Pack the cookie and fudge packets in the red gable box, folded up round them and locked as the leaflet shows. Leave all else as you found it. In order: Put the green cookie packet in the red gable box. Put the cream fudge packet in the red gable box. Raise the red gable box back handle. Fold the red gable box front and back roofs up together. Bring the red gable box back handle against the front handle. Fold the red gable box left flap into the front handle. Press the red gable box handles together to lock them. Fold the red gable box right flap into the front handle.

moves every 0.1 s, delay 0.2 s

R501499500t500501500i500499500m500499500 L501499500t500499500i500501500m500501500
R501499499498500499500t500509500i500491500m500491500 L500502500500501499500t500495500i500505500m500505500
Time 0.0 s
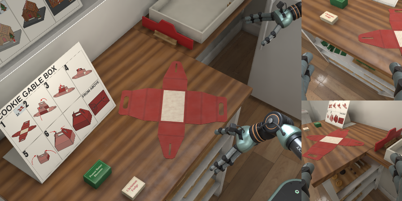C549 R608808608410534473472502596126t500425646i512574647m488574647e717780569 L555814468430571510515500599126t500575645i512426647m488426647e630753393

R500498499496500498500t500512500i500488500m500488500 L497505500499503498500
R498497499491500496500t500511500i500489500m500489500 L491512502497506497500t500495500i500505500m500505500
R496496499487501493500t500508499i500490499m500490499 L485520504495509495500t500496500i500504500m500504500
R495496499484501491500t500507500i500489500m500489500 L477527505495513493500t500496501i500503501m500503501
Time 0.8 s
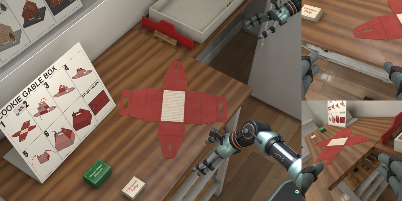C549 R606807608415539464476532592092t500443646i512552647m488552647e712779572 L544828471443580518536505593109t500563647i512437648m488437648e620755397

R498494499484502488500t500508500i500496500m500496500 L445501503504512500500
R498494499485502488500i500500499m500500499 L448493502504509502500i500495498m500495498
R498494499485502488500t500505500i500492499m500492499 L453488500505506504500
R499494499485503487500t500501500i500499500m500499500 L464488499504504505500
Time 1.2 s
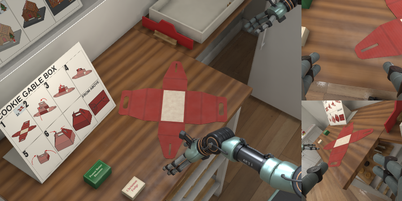C549 R604805607421543457486555582076t500451646i512544647m488544647e707777575 L521832474450581531554501584113t500565646i512436648m488436648e607757404

R499493500486503487500t500503500 L478492498503502504500
R500493500486503487500t500510499i500494500m500494500 L489495499
R501494500487503487500t500502500i500501500m500501500 L497497500
R500494500489503489500
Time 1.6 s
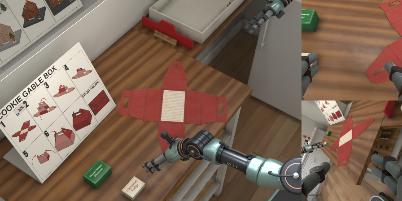C549 R603803607427547450501573568071t500454646i512542647m488542647e702775578 L507829474448577538558500581115t500567646i512434646m488434646e599757408

R500496501492502492500
R501497500496501495500
L501498500500501500500
hold
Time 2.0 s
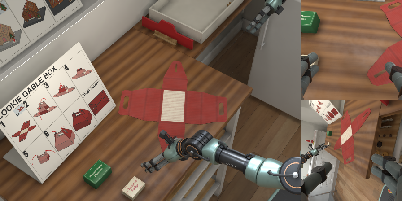C549 R603801607432550446514581557069t500456646i512542646m488542646e698773581 L507828474448577538558500581116t500567646i512434646m488434646e599757408

hold
L502499500
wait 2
R502498500 L503498500
hold
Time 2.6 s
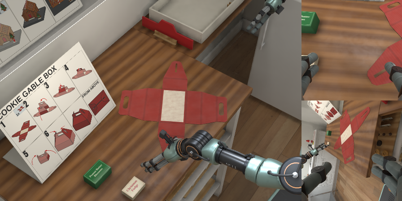C549 R603801607433550446515581557069t500456646i512542646m488542646e697773581 L507828474448577538559500581116t500567646i512434646m488434646e599757408

hold
R502499500
hold
B501501500
B505507500
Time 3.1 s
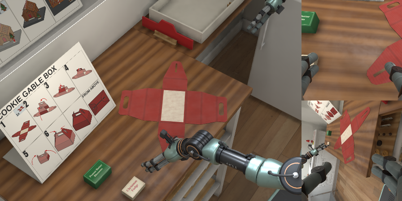C549 R603801607433550446515581557069t500456646i512542646m488542646e698773581 L507828474448577538559500581116t500567646i512434646m488434646e599756408

B512517499
B520530499
B527540499
B532548499
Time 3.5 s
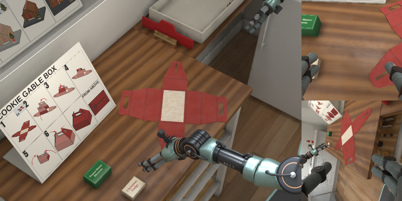C549 R600800607432550446515581556069t500456646i512542646m488542646e694773580 L503827474448576538559500581116t500567646i512434646m488434646e595757407

B535552498
B536552498
B534549498
B530544498
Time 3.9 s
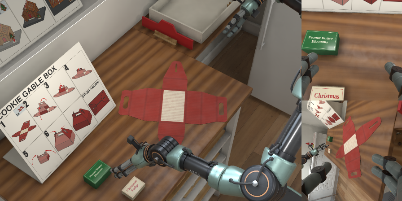C549 R574801600432551446516581556069t500456646i512542646m488542646e672773575 L478829468449577538560500580116t500567646i512434646m488434646e573757403

B524536499
B518526499
B510514500
hold
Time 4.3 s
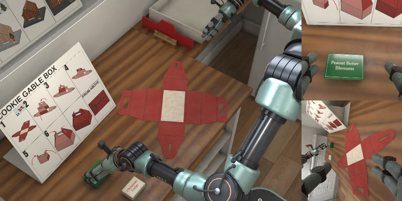C549 R554801596432551447516581556069t500456646i512542646m488542646e651773570 L457828464449577539560500580116t500567646i512434646m488434646e551756397

hold
hold
hold
hold
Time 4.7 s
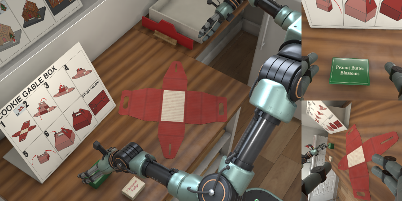C549 R553800596432550447516581556069t500456646i512542646m488542646e647773569 L456828464449577539560500580116t500567646i512434646m488434646e546756396

hold
hold
hold
hold
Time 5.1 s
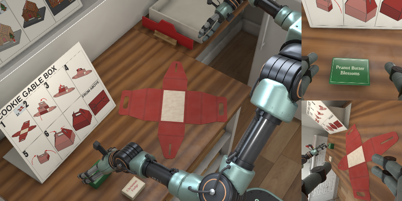C549 R552801596432551447516581556069t500456646i512542646m488542646e647773569 L455828463449577539560500580116t500567646i512434646m488434646e546757397

hold
L501505500t500495500i500505500m500505500
L501513499i500506500m500506500
L501520499t500495500
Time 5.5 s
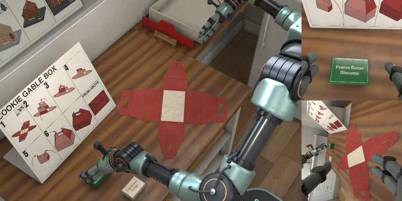C549 R553801596432550447516581556069t500456646i512542646m488542646e647773569 L455828463449577539560500580115t500567646i512434646m488434646e546756397

L501522499i500504500m500504500
L502521499
L502515499t500499499
L502508499t500501500i500502500m500502500
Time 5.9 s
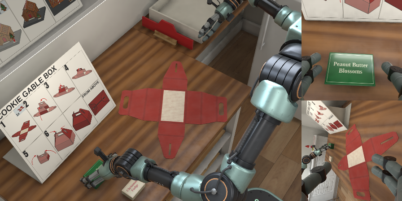C549 R552801596432550447516581556069t500456646i512542646m488542646e647773569 L455837463449577539560500580104t500561646i512440646m488440646e548761401

Lt500496501i500506501m500506501
Lt500499501i500502501m500502501
Lt500496500i500504500m500504500
Lt500489500i500511500m500511500
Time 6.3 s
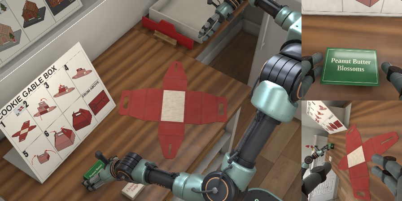C549 R552801596432550447516581556069t500456646i512542646m488542646e647773569 L456841463449577539560500580099t500560646i512444647m488444647e549764404

Lt500489499
Lt500491500i500511500m500511500
Lt500499500i500500499m500500499
Lt500501500i500502500m500503500
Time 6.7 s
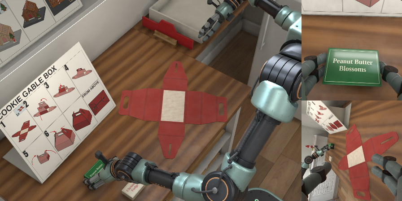C549 R552801596432550447516581556069t500456646i512542646m488542646e647773569 L456841463449577539560500580081t500551646i512453647m488453647e549764404

Lt500494500i500506500m500506500
Lt500489500i500510500m500510500
hold
Lt500484499i500513499m500513499
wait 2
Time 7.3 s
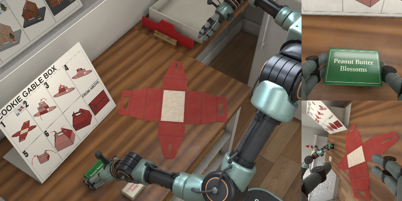C549 R552801596432550447516581556069t500456646i512542646m488542646e647773569 L456841463449577539560500580078t500551646i512455647m488455647e549764404

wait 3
L501497499
hold
hold
L501499500
hold
L501498500
L501493500
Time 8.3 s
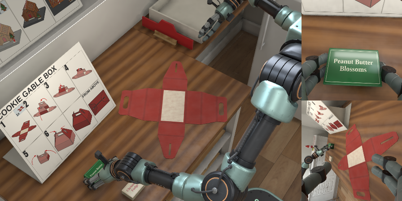C549 R552801596432550447516581556069t500456646i512542646m488542646e647773569 L455840463449577539560500580078t500550645i512455647m488455647e549764404

L502487501
L505477504500502500500
L509471508500503500500
L519476521500508501500
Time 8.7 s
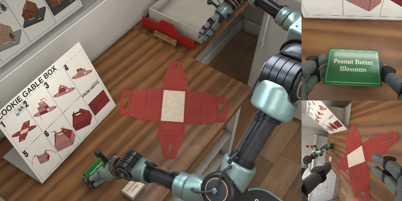C549 R552801596432550447516581556069t500456646i512542646m488542646e647773569 L456837463449577539560500580078t500550645i512455647m488455647e549763402

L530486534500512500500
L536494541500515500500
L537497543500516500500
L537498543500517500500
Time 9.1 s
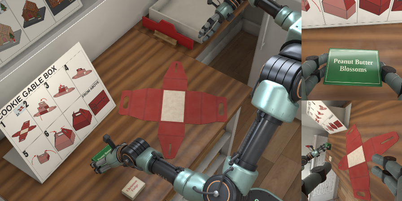C549 R552801595432550447516581556069t500456646i512542646m488542646e647773569 L464829473454577545570500572078t500550645i512455647m488455647e549760398

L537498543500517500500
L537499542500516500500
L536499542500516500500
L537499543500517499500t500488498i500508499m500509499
